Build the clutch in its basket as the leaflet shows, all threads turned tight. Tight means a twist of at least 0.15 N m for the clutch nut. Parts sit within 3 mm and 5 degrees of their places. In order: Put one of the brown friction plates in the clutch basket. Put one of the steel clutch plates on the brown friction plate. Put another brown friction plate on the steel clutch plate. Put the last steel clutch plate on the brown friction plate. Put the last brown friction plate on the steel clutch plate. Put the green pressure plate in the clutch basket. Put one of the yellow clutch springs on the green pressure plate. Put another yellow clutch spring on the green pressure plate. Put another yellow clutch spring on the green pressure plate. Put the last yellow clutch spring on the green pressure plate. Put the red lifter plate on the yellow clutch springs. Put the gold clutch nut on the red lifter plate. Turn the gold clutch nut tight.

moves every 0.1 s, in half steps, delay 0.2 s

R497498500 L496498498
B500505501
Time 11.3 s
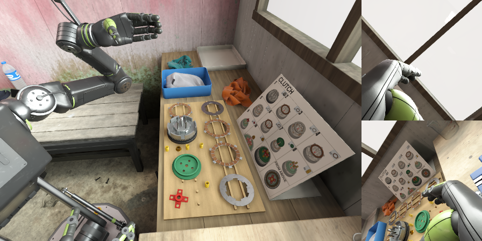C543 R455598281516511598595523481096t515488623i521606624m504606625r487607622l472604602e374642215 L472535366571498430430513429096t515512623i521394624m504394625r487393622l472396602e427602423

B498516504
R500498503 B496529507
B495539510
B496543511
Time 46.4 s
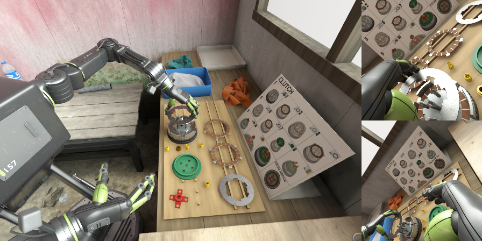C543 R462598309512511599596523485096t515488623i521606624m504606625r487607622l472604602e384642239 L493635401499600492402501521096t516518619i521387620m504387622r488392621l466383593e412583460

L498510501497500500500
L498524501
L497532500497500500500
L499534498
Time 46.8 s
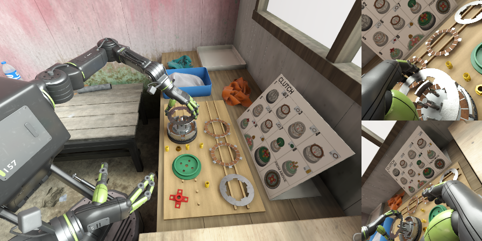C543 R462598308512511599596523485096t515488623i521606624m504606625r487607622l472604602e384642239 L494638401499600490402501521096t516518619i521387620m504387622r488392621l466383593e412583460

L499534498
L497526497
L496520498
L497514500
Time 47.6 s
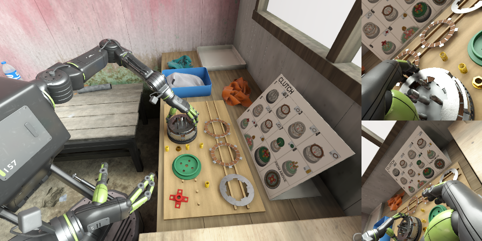C543 R462598308512511599596523485096t515488623i521606624m504606625r487607622l472604602e384642239 L494648401499599489402501521096t516518619i521387620m504387622r488392621l466383593e413584460

Lt500499500i500501500m500501500r500501500
Lt500501499i500499499m500499499r500499499
Lt504504498i500497497m500497497r500496498l499497497
Lt502505497i500495496m500495496r500495497l499496495
Li500494496m500494496r500493496l500498498
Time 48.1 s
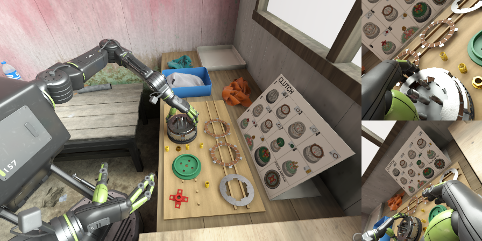C543 R462598308512511599596523485096t515488623i521606624m504606625r487607622l472604602e384642239 L494648401499599489402502521096t517520618i521386619m504386621r487391620l466383592e413584460

Lt496502499i500496498m500496498r500491494l504502502
Lt497502499l505502502
L499496498l505502502
L499482498i500501500
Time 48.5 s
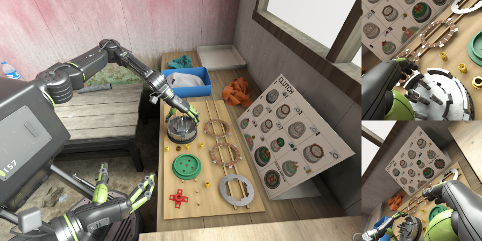C543 R462598308512511599596523485096t515488623i521606624m504606625r487607622l472604602e384642239 L494648401499599489402502521096t516524616i522380616m504381617r487382614l468382592e413584460

L499466498
L496450498
L496440498
L497440500
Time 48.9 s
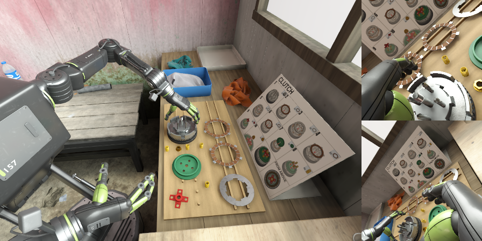C543 R462598308512511599596523485096t515488623i521606624m504606625r487607622l472604602e384642239 L494642401499599489402502521096t515525615i522382616m504381618r487380613l471383593e412583460

L497450500
L499470498
hold
hold
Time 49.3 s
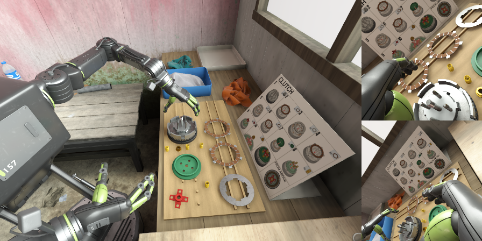C543 R462598308512511599596523485096t515488623i521606624m504606625r487607622l472604602e384642239 L493632401499599489402502521096t515525615i522381616m504381618r487380613l471383593e411582460

hold
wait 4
L509484498t500501499i500499499m500499499r500499500l501499499
L524472501502500499500
L554482503504498499500
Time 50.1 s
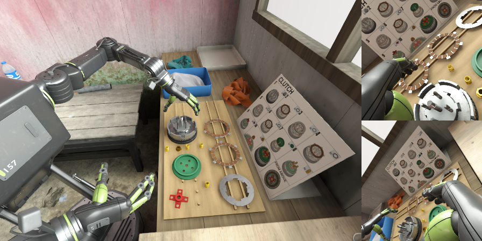C543 R462598309512511599596523485096t515488623i521606624m504606625r487607622l472604602e384642239 L494632401499599489402501521096t515525615i522381616m504381618r487380613l471383593e412582460

L582502503504496499500
L595516503506496498500
L597524506507498499500
L592536505507498499500
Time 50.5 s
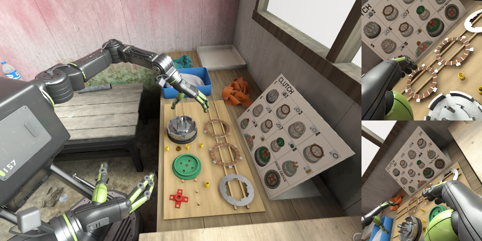C543 R462598308512512599596523485096t515488623i521606624m504606625r487607622l472604602e384642239 L508630402500600492402501519096t515525615i522381615m504380617r487379613l472383592e424586454

L583550504507496497500
L573558505507496497500
L562558504507498497500
L542552502505498496500e530516468
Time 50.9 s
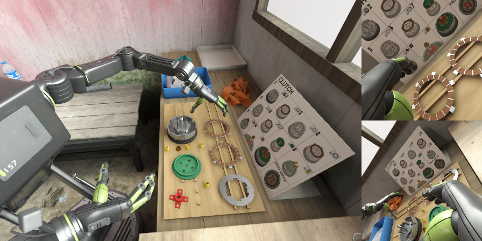C543 R462598308512511599596523485096t515488623i521606624m504606625r487607622l472604602e384642239 L528640403500600497402500517096t515525615i522380615m504380617r487379613l472383592e438591444

L521542501503498497500
L507522502
hold
hold
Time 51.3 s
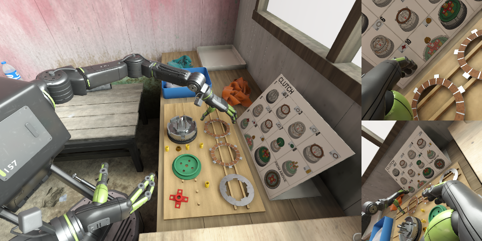C543 R462598308512511599596523485096t515488623i521606624m504606625r487607622l472604602e384642239 L537651404501600499401501516096t515525615i522380615m504380617r487379613l472383592e443594439

hold
L499518498
L499536498
L498542501500502500500
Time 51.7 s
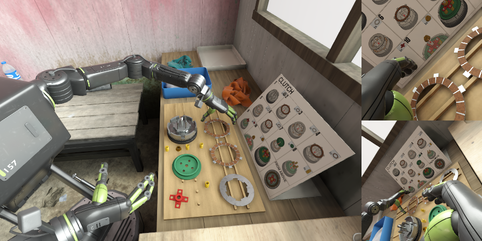C543 R462598308512511599596523485096t515488623i521606624m504606625r487607622l472604602e384642239 L537652404501600499401501516096t515525615i522380615m504380617r487379613l472383592e443595439

L498536501
L499528498
L497520497
L496508498
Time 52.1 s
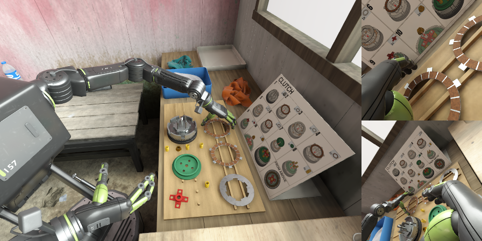C543 R462598309512512599596523485096t515488623i521606624m504606625r487607622l472604602e384642239 L537661404501600499401501517096t515525615i522380615m504380617r487379613l472383592e444598437

hold
hold
hold
hold
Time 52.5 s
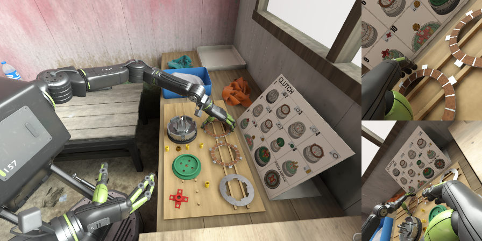C543 R462598308512511599596523485096t515488623i521606624m504606625r487607622l472604602e384642239 L537663404501600499401501517096t515525615i522380615m504380617r487379613l472383592e444599437

Lt500498502i499503503m500505504r500506504l500505504
Lt500496503i500509507
Lm500505503r500506504l500505504
Lt500497502i500506504m500506504r500505503l500504504
Lm500505503r500504502l500504503
Lt500499500i499504501m500501500r500507503l500506505
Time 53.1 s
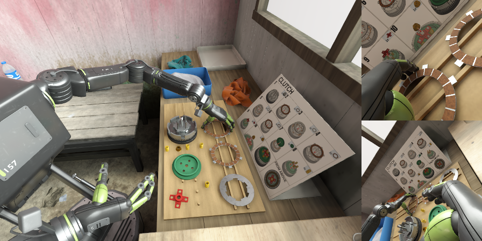C543 R462598308512511599596523485096t515488623i521606624m504606625r487607622l472604602e384642239 L537663404501600499401501517096t515523617i521387621m504385621r487386618l472388597e444599437

Lt500496501i500506502m500500499
Lt500495502
Lt499493503i500506503m500503501r500503501l500503502
Lr500499500
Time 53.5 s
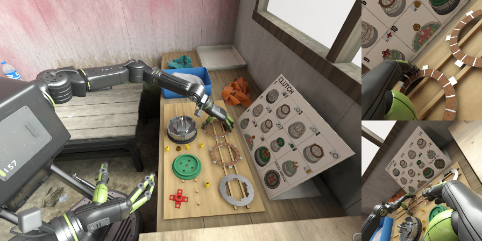C543 R462598308512511599596523485096t515488623i521606624m504606625r487607622l472604602e384642239 L537663404501600499401501517096t516522618i521389621m504387621r488392620l472394601e444599437

Li500507503
L499504498t499496501i500508503r500501500
L500508500r500502501
L497508500
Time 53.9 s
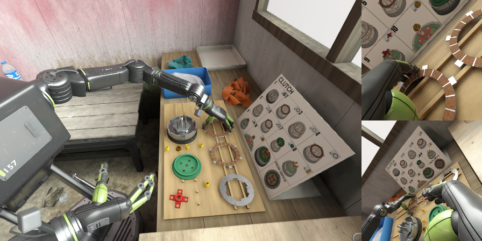C543 R462598308512511599596523485096t515488623i521606624m504606625r487607622l472604602e384642239 L537663404501600499401501517096t515520619i521388621m504387622r488390620l472396603e444599437

hold
hold
hold
Lr500502501l499499499
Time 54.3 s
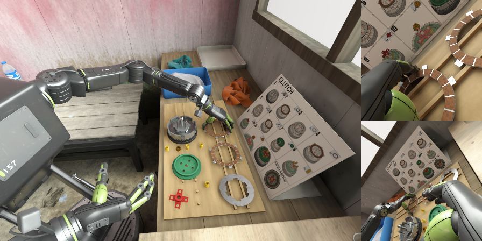C543 R462598308512511599596523485096t515488623i521606624m504606625r487607622l472604602e384642239 L537663404502600499401502517096t516520618i522388622m504388622r488391621l472396603e444599437

Lt499497501i499504502l498499500
hold
Ll498497498
Li500506502l499498499
hold
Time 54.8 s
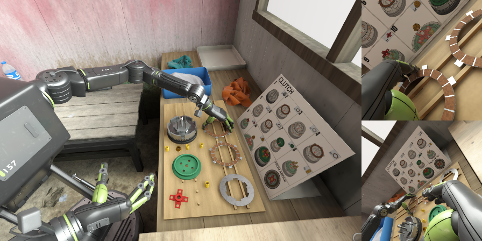C543 R462598308512511599596523485096t515488623i521606624m504606625r487607622l472604602e384642239 L537663404502600499401502517096t516521618i521387621m504388622r488392621l470395602e444599437

Li500504501l499498498
Li500502501
hold
hold
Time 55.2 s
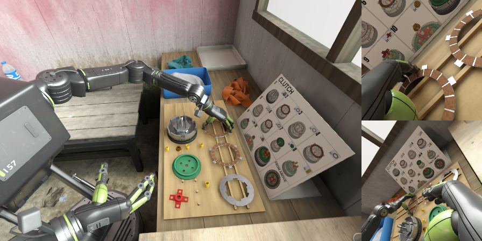C543 R462598308512511599596523485096t515488623i521606624m504606625r487607622l472604602e384642239 L537663404502600499401502517096t516521618i522388621m504388622r488392621l469394601e444599437

L497498500l500499499
L497492500
L497482500t498497501
L497474500t496497501l500499499
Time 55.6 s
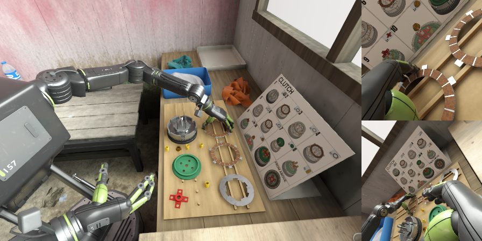C543 R462598309512511599596523485096t515488623i521606624m504606625r487607622l472604602e384642239 L537663404501600499401501517096t516520619i522387621m504387622r488391621l470396602e444599437

L496480498
L497490497i500503501m500502500
hold
hold
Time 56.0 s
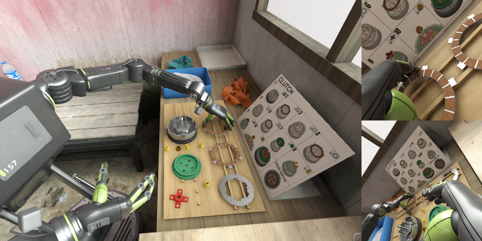C543 R462598308512511599596523485096t515488623i521606624m504606625r487607622l472604602e384642239 L537660404501600500401501517096t513521619i522388621m504387622r488391621l470398604e443598438

L497484497
L496468498
L492454499499496498500
L483446498499492498500
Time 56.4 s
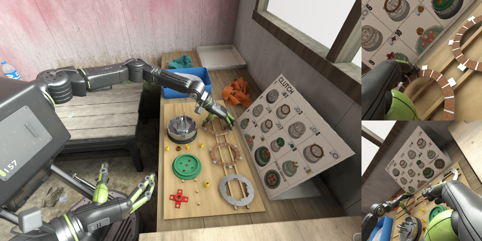C543 R462598308512511599596523485096t515488623i521606624m504606625r487607622l472604602e384642239 L537657404501600499401501517096t513520619i522388621m504387622r488391621l470398604e443597438

L465440495500492500500
L448434493500490500500
L437436492498488501500
L431440491498488501500
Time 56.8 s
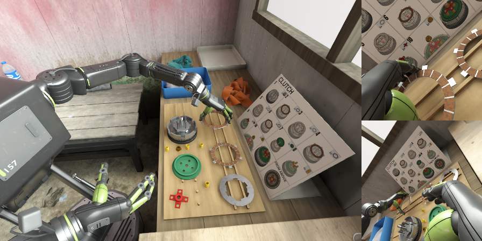C543 R462598308512511599596523485096t515488623i521606624m504606625r487607622l472604602e384642239 L530645403502600499401502510096t513520619i522388621m504387622r488391621l470398604e438592444

L427448490498490501500
L422458489498490501500
L416474488498490501500
L416490488498490501500
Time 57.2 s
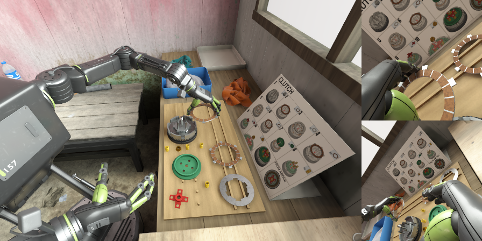C543 R462598308512511599596523485096t515488623i521606624m504606625r487607622l472604602e384642239 L512633401502600498400502501096t513520619i522388621m504387622r488391621l470398604e429588451

L422500489498490501500
L433504490500492500500
L452510492501494502500
L471514496500496503500
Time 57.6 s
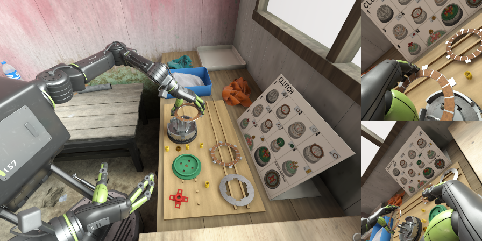C543 R462598309512511599596523485096t515488623i521606624m504606625r487607622l472604602e384642239 L498633400503600498400503494096t513520619i522388621m504387622r488391621l470398604e420585456

L486510499
L494502499
hold
hold
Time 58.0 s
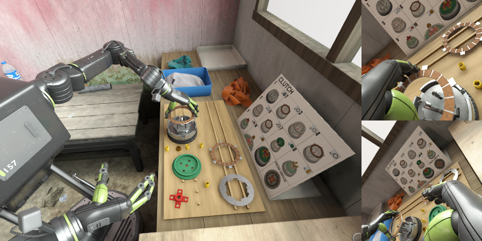C543 R462598309512511599596523485096t515488623i521606624m504606625r487607622l472604602e384642239 L494636399501600498400501492096t513520619i522388621m504387622r488391621l470398603e419585457

L496510498501498502500
L496524498
L497534500
L499538498
L499534498
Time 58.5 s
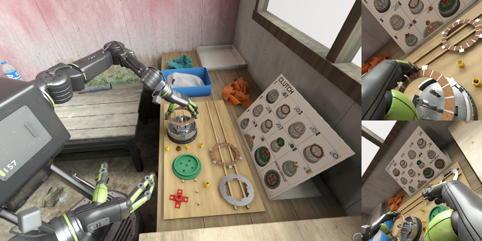C543 R462598308512511599596523485096t515488623i521606624m504606625r487607622l472604602e384642239 L494639399501600499400501491096t513520619i522388621m504387622r488391621l470397603e419586457

L497528500
L497520500
L496516498
hold
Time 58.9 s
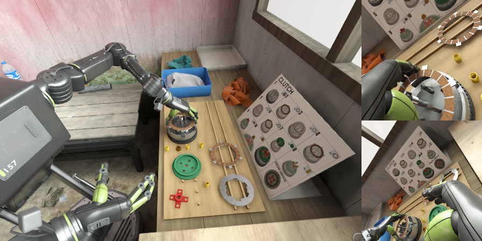C543 R462598308512511599596523485096t515488623i521606624m504606625r487607622l472604602e384642239 L494648399500600498400500491096t513520619i522388621m504387622r488391621l470397603e420587456

hold
hold
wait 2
L500496500
hold
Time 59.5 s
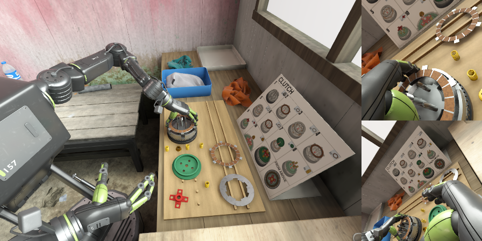C543 R462598308512511599596523485096t515488623i521606624m504606625r487607622l472604602e384642239 L494649399501600498400500491096t513520619i522388621m504387622r488391621l470397603e420587456

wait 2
Lt499498500i500501500m500501500r500501500l500499500
Lt500501500i500501500m500500501r500500501
Lt500502499i500498499m500498499r500498499l500499499
Lt504505498i500496498m500496497r500496497l500497498
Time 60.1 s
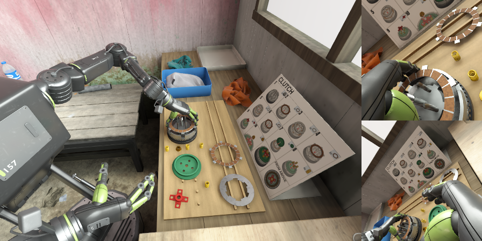C543 R462598308512511599596523485096t515488623i521606624m504606625r487607622l472604602e384642239 L494649399501600498400500491096t513521618i522388621m503387621r488390621l470396603e420587456

Lt501506496i500491494m500493495r500489492l501491494
Lt499503498i499494495m500495497l501490492
Lt498500499r500493495l501491493
Lt500499500
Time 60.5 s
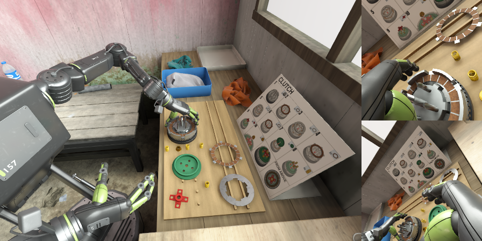C543 R462598308512511599596523485096t515488623i521606624m504606625r487607622l472604602e384642239 L494649399501600498400500491096t515527615i522381616m503381618r488382615l471389597e420587456

L497488500i500501501
L497474500t501500500i500501501l500498498
L496456498r500501500
L496440498
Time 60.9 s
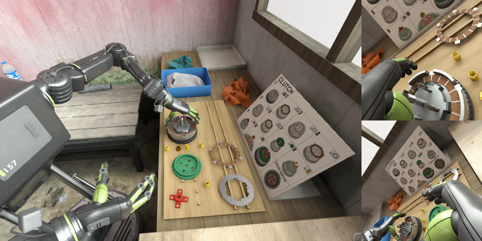C543 R462598308512511599596523485096t515488623i521606624m504606625r487607622l472604602e384642239 L494646399501600498400500491096t515526615i521381616m503380618r488379613l471384594e420587457

L499438498l500499499
L499442498
L497458500
hold
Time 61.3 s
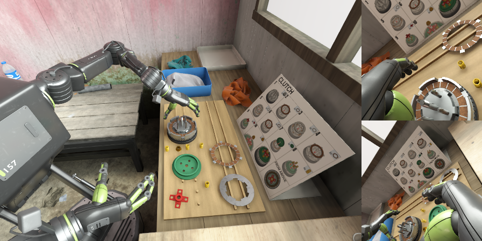C543 R462598308512511599596523485096t515488623i521606624m504606625r487607622l472604602e384642239 L494633399501600499400501492096t515525616i521381616m503380618r488381613l472385594e419585457

hold
L499498498
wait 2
L502482490t500501499i500499499m501499499r500499500l500498498
L511472478500502500500
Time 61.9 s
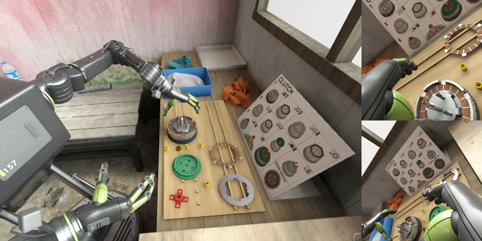C543 R462598308512511599596523485096t515488623i521606624m504606625r487607622l472604602e384642239 L494632399501600499400500492096t515525616i521381616m503380618r488381613l472385594e419585457

L526484456500508500500e545506476
L541502436502512499500e563508464
L549512424502512499500
L551518420502512499500
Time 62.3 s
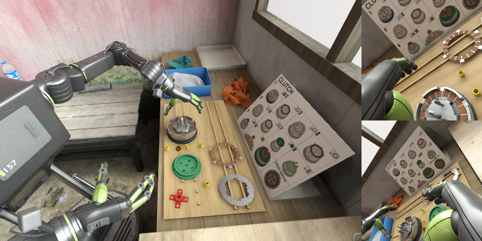C543 R462598309512511599596523485096t515488623i521606624m504606625r487607622l472604602e384642239 L498629393500600498400500495096t515526615i521380615m504380617r488379613l472385594e428586452

L551522420500512500500
L549522421500514500500
L551522420500514497500
L552524422500512497500
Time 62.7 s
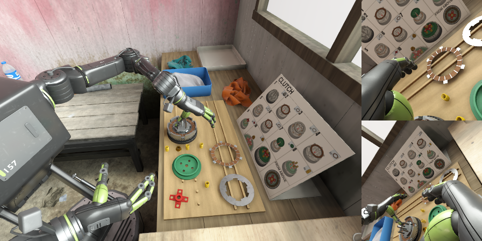C543 R462598308512511599596523485096t515488623i521606624m504606625r487607622l472604602e384642239 L511634375500600499400500505096t515526615i521380615m504380617r488379613l472385594e444591439

L551524423500512497500
L549524421502514499500e543512426
L551524420500514500500e541508420
L551522420499512498500
